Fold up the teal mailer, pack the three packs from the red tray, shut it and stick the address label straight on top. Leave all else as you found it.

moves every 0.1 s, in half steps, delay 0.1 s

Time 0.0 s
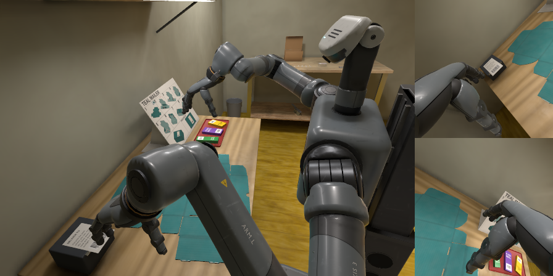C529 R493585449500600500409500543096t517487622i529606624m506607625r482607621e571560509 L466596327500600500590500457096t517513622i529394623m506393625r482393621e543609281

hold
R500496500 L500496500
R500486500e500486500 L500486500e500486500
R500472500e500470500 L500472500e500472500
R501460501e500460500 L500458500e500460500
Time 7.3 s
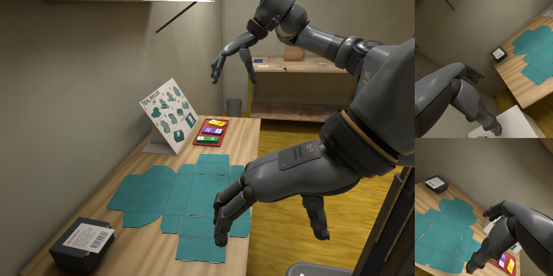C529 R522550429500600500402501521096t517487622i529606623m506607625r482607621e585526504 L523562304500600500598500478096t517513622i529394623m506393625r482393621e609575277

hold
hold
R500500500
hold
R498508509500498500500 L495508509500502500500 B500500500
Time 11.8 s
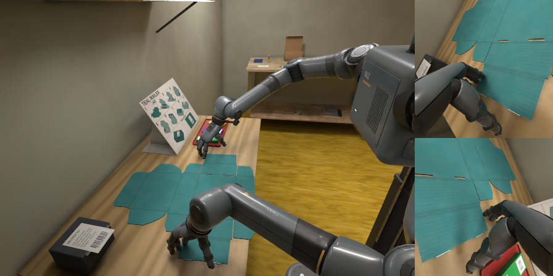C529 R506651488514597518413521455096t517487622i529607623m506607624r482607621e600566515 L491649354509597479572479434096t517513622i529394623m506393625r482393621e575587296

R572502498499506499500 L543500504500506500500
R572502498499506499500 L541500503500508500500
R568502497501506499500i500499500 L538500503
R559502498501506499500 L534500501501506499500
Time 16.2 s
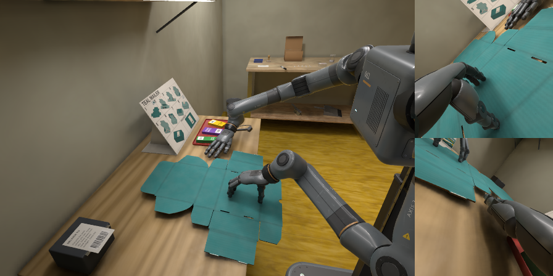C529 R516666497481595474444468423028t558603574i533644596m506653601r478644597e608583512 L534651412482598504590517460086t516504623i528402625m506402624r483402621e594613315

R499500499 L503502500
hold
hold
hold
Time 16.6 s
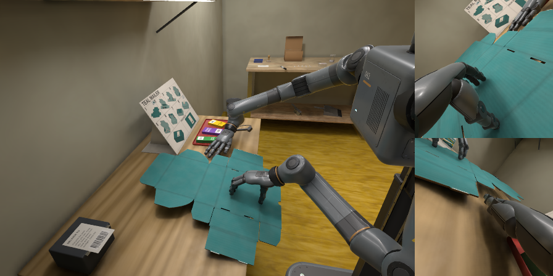C529 R515666496481595474444468423028t558603574i533644596m506653601r478644597e608583512 L534650412473596506587527460086t516505623i528402625m506402624r483402621e597613314

R486500474
R474502446
R467502432 Lt502500501
R467500432e477502487
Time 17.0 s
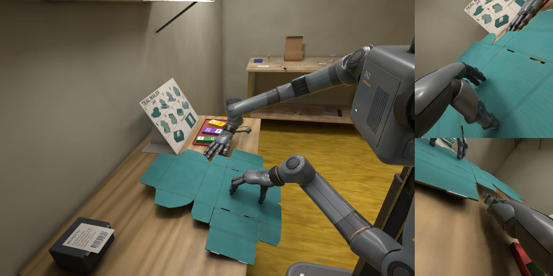C529 R513666491481595474444468424028t558603574i533644596m506653601r478644597e607584511 L534650413473596506587527460086t516505623i528402625m506402624r483402621e597613314

R468500435e475502485
R468502435500498500500e471504481
R465502435499492501500e460508469
R461502439499484501500i500499500e446508456 Lt502500499
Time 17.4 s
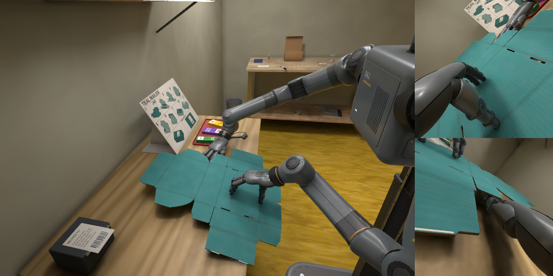C529 R506667477481595474445468423028t558603574i533644596m506653601r478644597e602585507 L534650412473596506587527460086t517504624i528402625m506402624r483402621e597613314

R456502441500478500500i500501499
R457500447501474499500 L497502497500498497500
R469490463500476500500i500502498 L493508499497498486500
R485478481500478500500i500501498 L490516502493500472500t500499500e470498515
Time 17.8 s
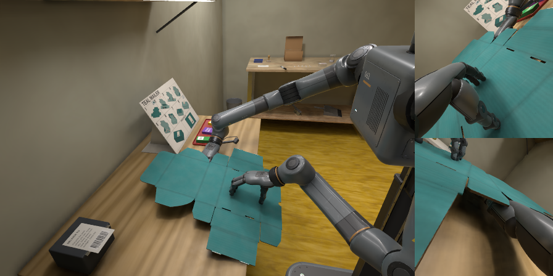C529 R497667464485594471457467416028t558603574i533643596m506653601r478644597e588586494 L534650412474596506588526460087t518505623i528402625m506402624r483402621e597613314

R505466491501482501500 L489522503491500465500t499498500e461496521
R524460489501486501500i500501499 L492526503490500464500
R541464488500492500500t501500500i500499501 L497526503492500473500m500500502
R549472485499496499500 L500522500
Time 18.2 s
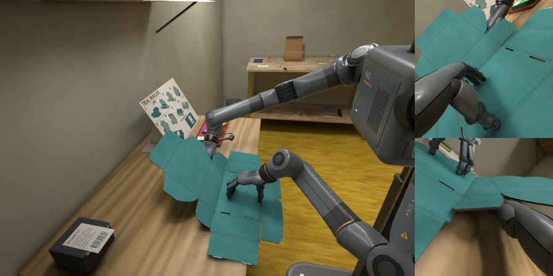C529 R498661461488595470469468410029t556603574i534645594m506653601r478644597e585583494 L533652413494600502591506460086t517505623i528403625m506402623r483402621e590612318

R556486484t501500500
R552496488499498499500e543492542 Lt502496501m500498502
R522508515t504499500 Lm500497502
R485516546t506498500 Lt502495502
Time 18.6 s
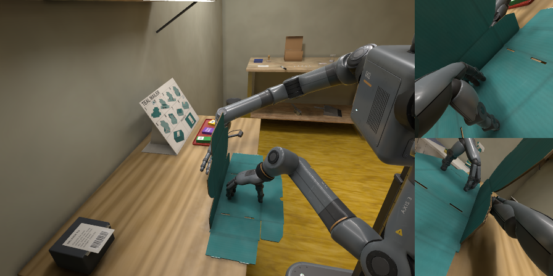C529 R509657458489595469471467410026t552605574i533643596m506653601r478644597e596582505 L533652413498600501591502459087t516506623i528402625m506403624r483402621e589612319

R474520561t508497500
R480518563t509497500 Lm500497501
R496516567
R508512565 Lt502495501m500496501
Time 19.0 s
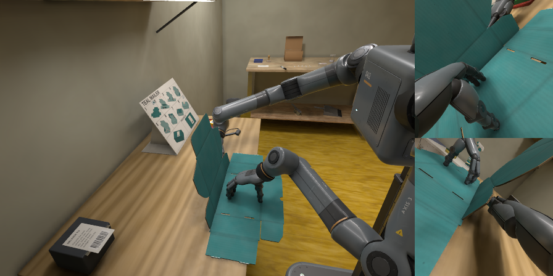C529 R506660469490594469471467410028t556604574i533643596m506653601r478644597e592583501 L533652413498600501591502459086t516506623i528402625m506404625r483402621e589612319

R514506540t505498500 Lm500496501
R519500509500502500500 Lt503495501m500495501
R526492483500504500500t503499500e547490543
R535488467500504500500
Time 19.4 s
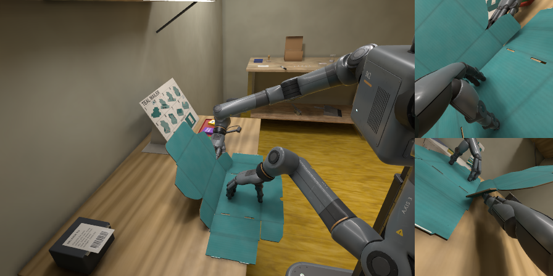C529 R509661477489594469470467410029t561602574i533643596m506653601r478644597e594583502 L533652413498600501591502459086t516505624i528402625m506403625r483402621e589612319

R527490462
R511494456 Lt503495501m500495500
R495494452500496500500t499501499 Lm500494500
R489496447t497501500
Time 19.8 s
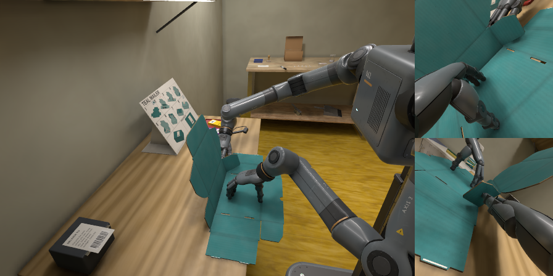C529 R515659471489594469468467411029t563601574i533641598m506653601r478644597e602581509 L533652413498600500591502459086t516505624i528402625m506403625r483402621e589612319

R485496448500494500500t496502500i500502498 Lt504494501
R488496457t495502500
R498496493 Lm500494501
R510498536t494502500i500501499e509488514
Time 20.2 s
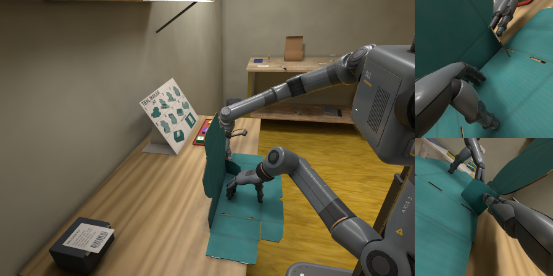C529 R513658461490594468470467410030t562602574i533643596m506653601r478644597e600582507 L533652413498600500591502459086t516505623i528402625m506403624r483402621e589612319

R514500565t494502500 Lm500494501
R516502574
R519504571500502500500t500500501
R517500570500506500500t502499500
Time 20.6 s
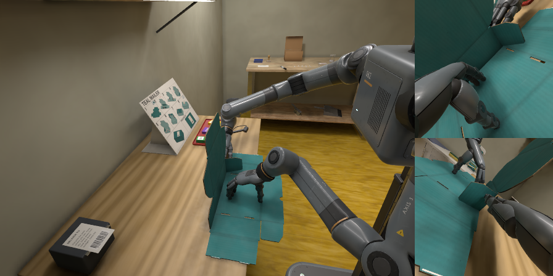C529 R516658472490594469470467410028t556604574i533644595m506653601r478644597e602580510 L533652413498600500591502459086t517504624i528402625m506402625r483402621e589612319

R520498570500508500500i500499500
R523490573500508500500i500499501e528482523 Lm500494500
R533482576e531476526
R536474574500502500500e534474525
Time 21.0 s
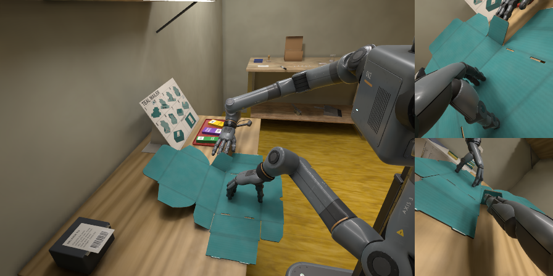C529 R521656487488595470466467412028t558603574i533643596m506653601r478644597e608578514 L533652413498600500591502459086t517504624i528402625m506402625r483402621e589612319

R523482546
hold
R496502502 Lt504496501
hold
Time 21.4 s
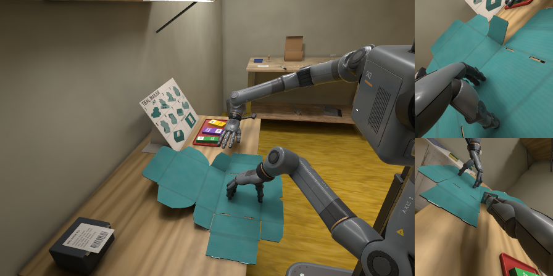C529 R527652497487594470465467412028t558603574i533643596m506653601r478644597e613575518 L533652413499600500591501459086t517504624i528402625m506402624r483402621e589612319

hold
hold
R494504500
R493506502
hold
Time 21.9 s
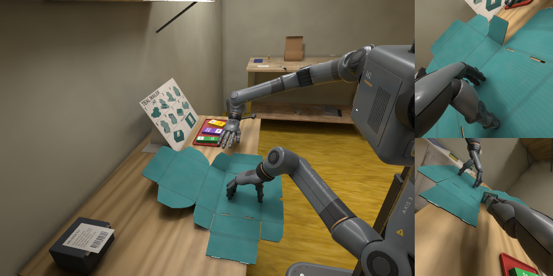C529 R527653497488594470465467412028t558603574i533643596m506653601r478644597e613575518 L533652413499600500591501459086t517504624i528402625m506402624r483402621e589612319

hold
Lm500494501
hold
R510502495504500498500
R549498480510500495500
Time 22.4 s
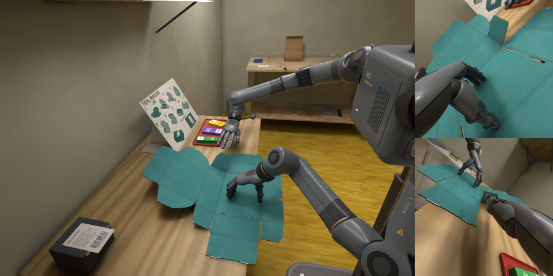C529 R527653497488595470465468412028t558603574i533643596m506653601r478644597e613575518 L533652413498600500591502459086t517504624i528402625m506402625r483402621e589612319

R583494465515502492500
R597494459519502491500e579428535 Lt503496501
R587494455517502491500e559428524 L504510496m500494500r500501500
R559498454511500494500 L515484495500500500500m500495500
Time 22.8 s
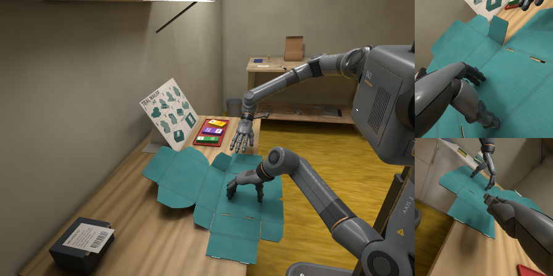C529 R545651490492598482462481409028t558603574i533643596m506653601r478644597e627565524 L533652413498600500591502459085t517503624i528402625m506401625r483402621e589612319

R528504449507500495500 L527466495505502507500t500499500i500502500m500502500r500503500
R500508438 L542468493509504517500t498500499m500503499r500502500
R483512421 L556484489514506523500t497499499i500504500m500507500r500504500
R469516409 L562498489517508529500
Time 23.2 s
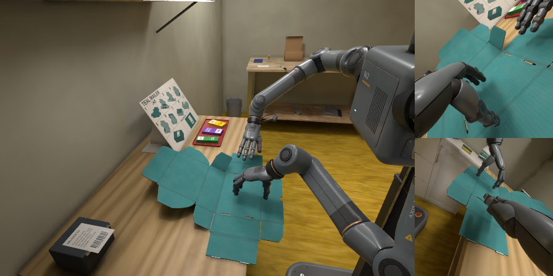C529 R549653478495599487461486409028t558603574i533643596m506653601r478644597e631559526 L540647412490599505590511457082t518501624i528404625m506401625r483404621e593612314

R462518403501500501500 L563504490517508532500t499497500i500505500m500505500r500505500e567484448
R461520401 L566506490517510532500t500497500m500505500r500503500e566478449
R465522414 L569504490518510530500t500495500i500505500m500505500r500504500e565476453
R478528444500500500500 L569504490518510530500m500505500r500503500e559474459
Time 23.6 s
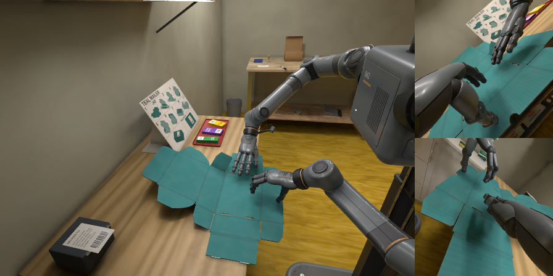C529 R543656460495599487461486409028t558603574i533643596m506653601r478644597e620567523 L551646410471594516583533455074t517498624i528409625m506406625r483409621e608609304

R490536472 L566504490518510530500t500496500i500504500m500505500r500504500e545474466
R497546486 L559510492518508533500t500497500i500502500m500501500e527478473
R500548492 L541518497520506532500t500488500i499507500m500503500r500502500
R500530497 L516528501520506532500t500498500i500501500m500501500
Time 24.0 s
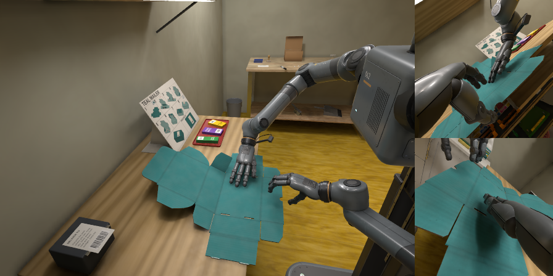C529 R539664451494599486461485409030t558603574i533644595m506656597r478645596e614574519 L565647408449580531568560458064t517493624i527414625m506412625r484413621e618604297

L494538503521504530500t500501500m500502500
L482542505521502530500
Ri500496504m500495506 L472538507520502529500
Ri499496505m500494507r500497504 L461532510518502525500
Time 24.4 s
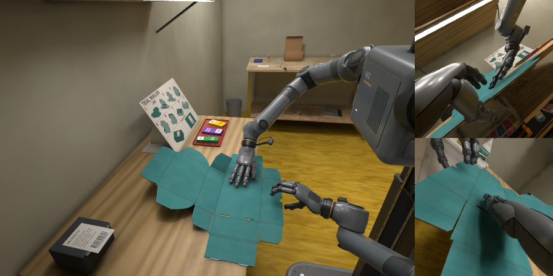C529 R539665450492598484461482409032t558603574i534646593m506657595r478647594e615576518 L564653410433560543550580467061t517492624i527415625m506413625r484413621e612606299

Ri499495506m500494508 L454522512515500519500t500501500
Ri499496505m500492510r500496505 L452512513509500514500
Ri499495506m500491511r501495506 L458502510500500503500
Ri499494507m500492510 L472490504489500485500
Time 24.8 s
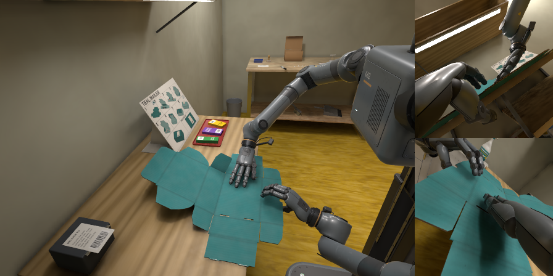C529 R539665450492598484462482410031t558603574i534645593m506657596r478646595e615576518 L554657412426546548538589474062t517492624i527415625m506414625r484413621e604611307

Ri499494507m500491510r501495506 L483478501482498472500
Ri499494507m500490511r501495506 L489478500479498470500
Ri499494507m500489511 L487480502479500470500
Ri499494507m500489511 L485482502480500468500
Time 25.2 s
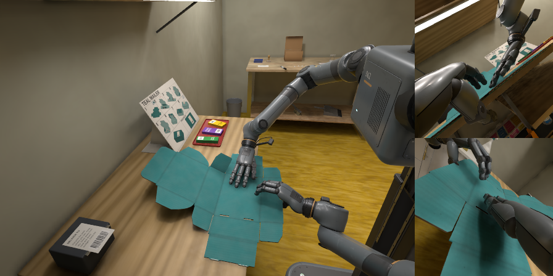C529 R539665450492598483462481410030t558603574i533644595m506655598r478645596e615576518 L551654412434563542552578466063t517493624i527415625m506414625r484413621e606608303

Rm500489511 L483484501480500468500
Rm500490511 L482486502479500470500t499498500
Ri499494506 L480488504479498470500t499497500
Rm500490511 L478490504480498468500
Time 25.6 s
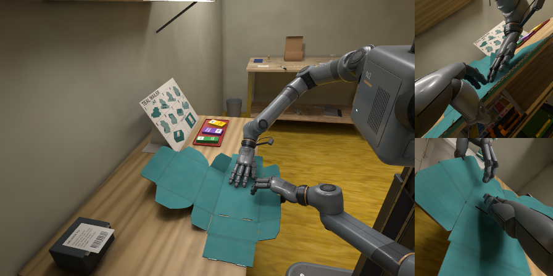C529 R538665450491598483461481410029t558603574i533643596m506655599r478644597e615576518 L549652412453583530570556454064t517494623i527415625m506414625r484414621e612608302

Rm500489512 L475492501479500467500
Rm500488512r500497503 L472494501477500468500t499497501
Rm500488513 L472498501477500468500t498497501
L472500501476500467500
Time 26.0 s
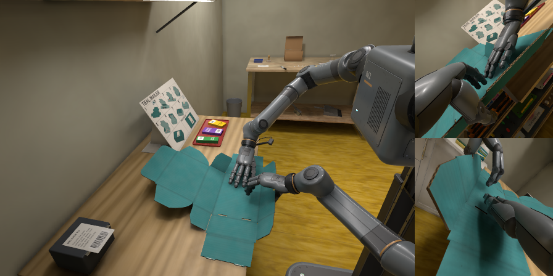C529 R538664450491598483461481410029t558603574i533642597m506654600r478644598e615576518 L546650412474595517580531448063t517494624i527415625m506414625r484414621e606609305

Rm500488513 L470504503477500468500t498496500e429496527
Rm500489512 L470508503481500474500t499496500e439496525
Rm500489511 L475518501485498481500e457498520
L479530499
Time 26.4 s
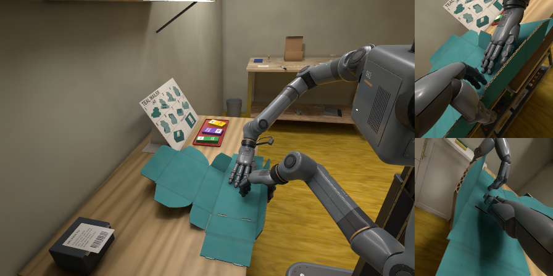C529 R538664450491598483461481410029t558603574i533642597m506655600r478644598e615576518 L543650412493600504583508445062t516492624i527414625m506414625r484414621e593609309

R509506508 L484530499
R509470511m500487512r500497502e496464513 L490522499499500499500
R508446518m500487512r500498501e504450520
R506450532i500501499r500502498e515456519 Li500499500
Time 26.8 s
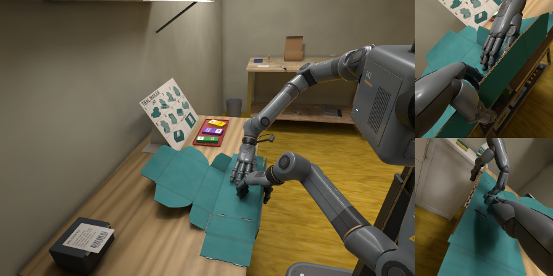C529 R540660451493599485461484409022t558603574i533638601m506645609r479641600e615573519 L541652412495600503583506445059t516491624i527415625m506416624r484414621e591609311

R512466552i501504496m500506495e526460519 Lt500499500m500497501
R522474580i501505495m500509492 Lt501499500i500498500
R525476597m500509491r500501499
R527476604m500505494 Lt501500500m500496501
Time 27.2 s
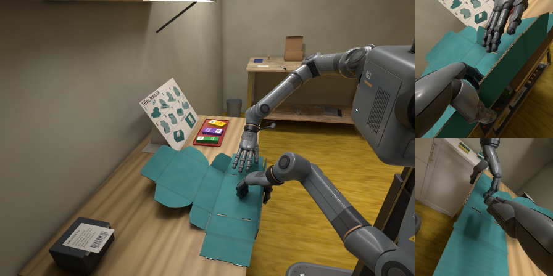C529 R544652464494599487461486409026t558603574i533642597m506649606r478643598e621564524 L541652412495600503583506445059t517491624i527415625m506416624r484414621e591609311

R527476604m500503497
R527476604 Lm500495501
R522480585 L496520496i500498500
R509488546 Lt499500499
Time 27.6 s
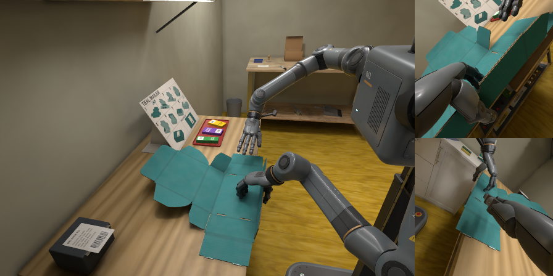C529 R550646486494599487461486409028t558603574i533643597m506653601r478644597e632556526 L541652412495600503583506445061t517492624i527414625m506414624r484414621e591609311

R499498513
Lt499500500
hold
Lt499500501i500500501m500496502
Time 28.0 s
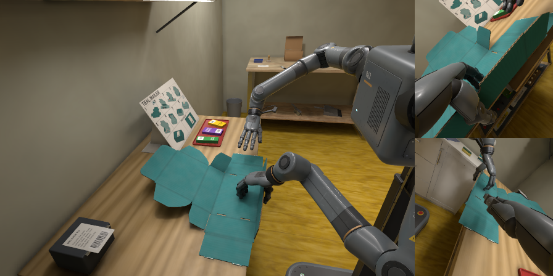C529 R551645489495599487461486409028t558603574i533643597m506653602r478644597e634554526 L541652412495600503583506445062t517493623i527413625m506414624r484414621e591609311

hold
Rt509495503i500499501
Rt527467517i499495504m500496503r500499501 Lt500499500
Rt521428535i499491507m500489505r500497502
Rt485397540i499490508m500484505r501491505 Li500500499
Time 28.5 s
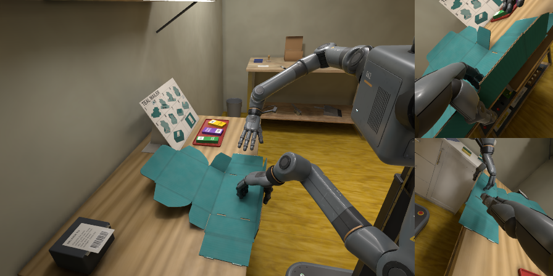C529 R551645489495599487461486409035t570595578i533641598m506652603r478644597e633554526 L541652412494600504583507445063t517493624i527414625m506414625r484414621e591609311

Rt435391516i499493505m500485502r501491504 Lt500499500
Rt438428500m500493500
Rt464463488i500498501m500495500r500495502
Rt487488492m500498500 Lt500499500
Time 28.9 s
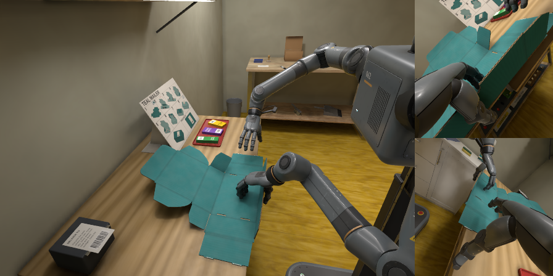C529 R551646489495599487461486409096t542484618i532631606m506634608r479634603e633554526 L541652412494600503583507445062t517493624i527414625m506414625r484414621e591609311

Rr500498501
Rt496502501i500498502m500497502r500498502
R496502499491506495500t498502501i500499501m500498501r500496504 L493518496494498489500t500499500
R495504493481516491500t499509506i500495503m500496501r501494505 L493516496492498482500
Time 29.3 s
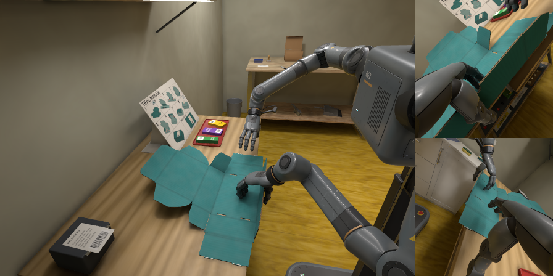C529 R551646489495599487461486409096t518464607i532630606m506631608r479631604e633554526 L541652412494600503583507445062t517493624i527414624m506414625r484414621e591609311

R494506489477522487500t500503502i500496503m500496503r500496503e496510499 L491514498491498478500m500496501
R494504489475524485500t500504505i499494505m500494505r501494504 L491514498492498476500
R494502489477524487500t500503504i499492507m500491508r501495504 L493514496492498476500
R495504487477524487500t500506504i499495504m500495504r501494505 L494514495492498476500
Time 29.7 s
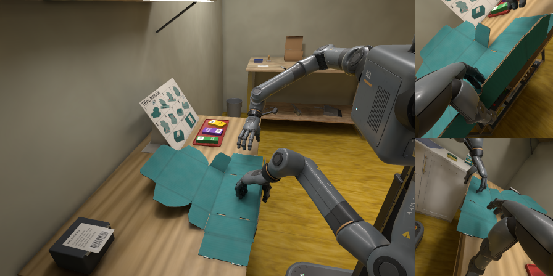C529 R551646487500596473447477418096t517470611i531624611m506626612r480624609e633556526 L540651412505600501583497445062t517492624i527414624m506414624r484414621e587609313

R497502486475522488500t500509505i499495504m500496504 L496522496492498482500
R495502487474522487500t500504502i499494504m500494504r501494504 L497534494
R495502487475522485500t500507504i499490507m500490507r501494504e511524497 L500536494m500496503
R495504487477524487500i499494504m500493504r501493504e518530495 L501536493
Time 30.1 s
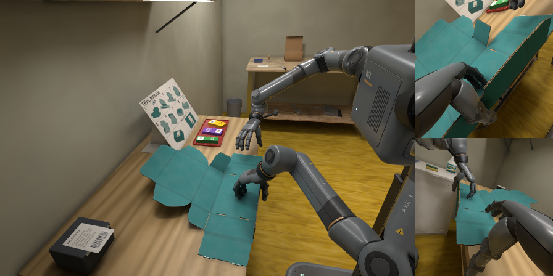C529 R551646483503590456432469434096t517477617i530617617m506618618r481618615e634560526 L540651413512599499583490445062t517493623i527415624m506415623r484414621e585608315

R494504486477524487500t500505502i499493504m500495503r501494504e521528495 Lt499498500
R492502488475524485500t500503501i499491504m500494503r501494503e520530494 Li500499501m500495504
R492504488475522485500t500503501i499493502m500495502r501490502e521530492
R494504486477522487500t500503502i499493502m500494501r501493501e522530491 Lm500494504
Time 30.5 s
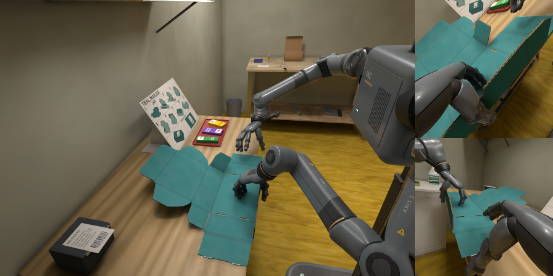C529 R550645480503580440418467453096t517483620i529607623m506610624r482610620e638566525 L540651413511599499583491445061t516492623i527415625m506415623r484414621e585609315

R494502486477522487500t500507503i499493501m500495500r501493501e525530490 Li500498500
R494502486477524487500t500512503m500494500r501494500e526530489 Li500497500m500493504
R492502488475524485500t500512502i500496500m500490500e528530488 Lt500499501
R492502488475524485500t499509500i500496499m500494500r501494500e526528486 L502536491492500488500m500492504
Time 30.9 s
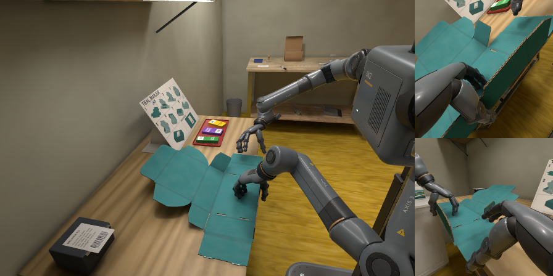C529 R550645476499568427409469473092t517491623i528597625m506602625r483600621e643572523 L540651413511599499583491445060t516492623i527415625m506415624r484414621e585609315

R492502485477522487500t499509500i500496500m500491500r501494500e526528486
R492502485477522487500t500505500i500496500r501493500e528528485 Lt501500500i500497500m500495503r500501500
R492502488477524487500t500506500i500495500m500490500r500495500e529528483 Lt501495500i500502500m500501501r501506500
R492500488477524487500t500506500i499495500m500494500r501493500e528526482 Lt501487499i500507500m500504500
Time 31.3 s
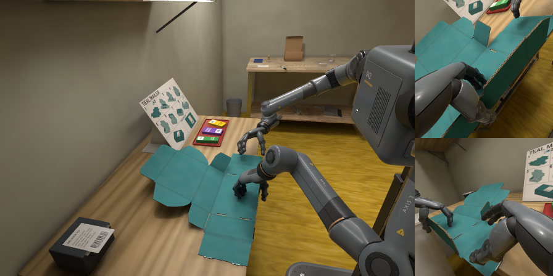C529 R549644472492555417403476494073t517502624i528592625m506592625r483592621e649578520 L540651413511599499583491444062t516493624i527412625m506415624r484414621e584609315

R492500485474524487500t500510500i499491500m500495500e529526480 Lt501479498i499512500m500506500
R492500485474524487500t500506500i499494500m500494500r501494500e527526479 Lt501485499i499510500
R499502483477522487500t500508500i499491500r500495500e532524477 L505536491t501491499i499511499m500507500r500502500
R508502483477522487500t500503500i500496500m500495500r500495500e539520476 Lt500496499i499509499m500505500r500505500
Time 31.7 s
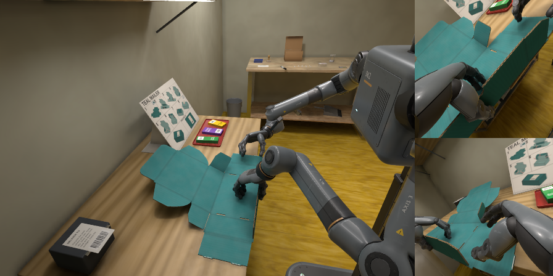C529 R547643469481540411402487515056t517511624i527583625m506584625r484585621e655584516 L539651413511599500582491444051t517483624i527413625m506418624r484419621e584608314

R530502479481520488500t500503500i500495500m500495500r500495500e557516471 Lt500499500i499507500m500502501
R557506476487514493500t500503500i500495500m500495500r500495500e578512460 Lt500501500i499506501
R582508473493510496500t500503500m500496500r500495500e595510444 Lt500501500m500499501
R594510469494508497500t500503500m500499500e601504432 Lt500501500i500504501
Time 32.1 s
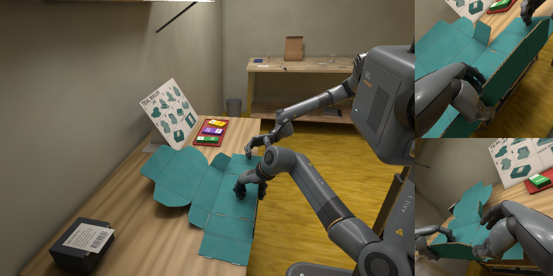C529 R554643465471530409405498530045t517515624i526577625m506577625r485579621e667587509 L539651413512599500583490444050t517485623i527414624m506422624r485424621e584609315

R574508470496506499500t501514498i499492499m500496499e576498444 Lt500501500
R543506471t500500499i500499500m500499500 Lt500501500
R508506461499500499500t500498500i500502500 Lt500501500
R482506451 Lt500501500i500504500m500499501
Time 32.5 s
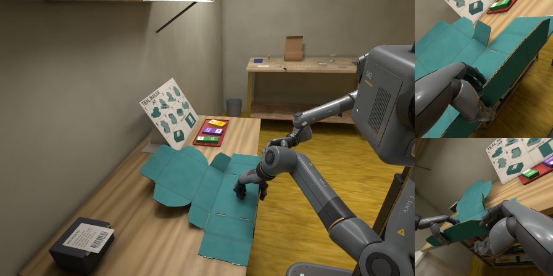C529 R570644458467528410406499535032t517524623i526571625m506574624r485575621e683587498 L539651413511599500583491445053t517487623i527413625m506421624r485424621e584608315

R463506460499500499500
R448502480
R439502490
R434502489500496500500m500501500
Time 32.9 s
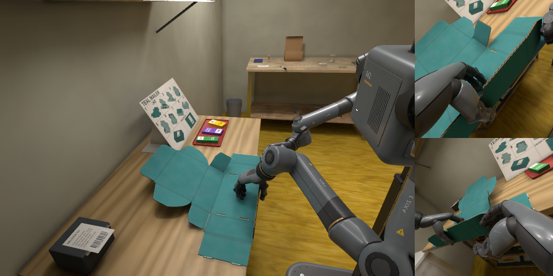C529 R564645450467527410406500535040t517518623i526575625m506574624r485575621e678590500 L539651413511599500583490445054t517488623i527413624m506422624r485424621e584608315

R439502474500492500500
R449500458501490499500
R468500446501490499500
R486502441500492500500i500503500e457502517
